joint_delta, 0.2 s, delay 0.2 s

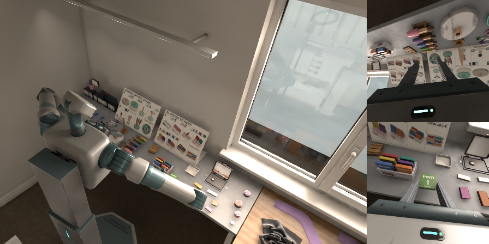R joints 35 63 -97 128 -21 -70 -76, 460 -326 65, 75 -4 -66, -6 -100 0, 57. L joints 74 57 -118 135 -4 -53 99, 529 189 185, 68 -35 -64, 35 93 -14, 60. Torso joints 826. Base. Camera -531 -797 1560, 69 30 -65, 47 -88 9

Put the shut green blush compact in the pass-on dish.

R628515534427754603397490 B500500500
